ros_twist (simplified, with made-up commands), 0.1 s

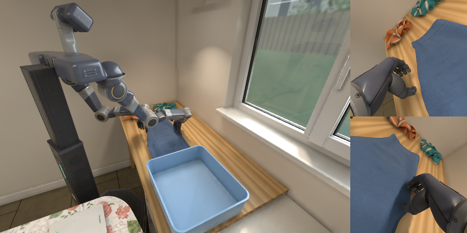R 599 -191 822, 0 0 -100, 45 89 0, 46, tips 15 16 125, 21 77 125, 4 78 126, -13 78 121, -28 80 109. L 396 -35 872, -2 -4 -100, -49 -87 5, 46, tips 15 -17 124, 21 -77 125, 4 -78 125, -13 -78 122, -28 -79 109. Base. Camera -300 -875 1542, 70 55 -46, 62 -79 0

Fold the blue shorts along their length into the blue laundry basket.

right_twist: {linear: {x: 0.006, y: -0.003, z: -0.003}, angular: {x: 0.00, y: 0.00, z: 0.00}}
right_gripper: {position: 0.046}
right_thumb: {thumb_x: 0.000, thumb_y: 0.000, thumb_z: 0.000}
right_index: {index_x: 0.000, index_y: 0.000, index_z: 0.000}
right_middle: {middle_x: 0.000, middle_y: 0.000, middle_z: 0.000}
right_ring: {ring_x: 0.000, ring_y: 0.000, ring_z: 0.000}
right_little: {little_x: 0.000, little_y: 0.000, little_z: 0.000}
left_twist: {linear: {x: 0.000, y: 0.000, z: 0.000}, angular: {x: 0.00, y: 0.00, z: 0.00}}
left_gripper: {position: 0.046}
left_thumb: {thumb_x: 0.000, thumb_y: 0.000, thumb_z: 0.000}
left_index: {index_x: 0.000, index_y: 0.000, index_z: 0.000}
left_middle: {middle_x: 0.000, middle_y: 0.000, middle_z: 0.000}
left_ring: {ring_x: 0.000, ring_y: 0.000, ring_z: 0.000}
left_little: {little_x: 0.000, little_y: 0.000, little_z: 0.000}
cmd_vel: {linear: {x: 0.000, y: 0.000}, angular: {z: 0.00}}
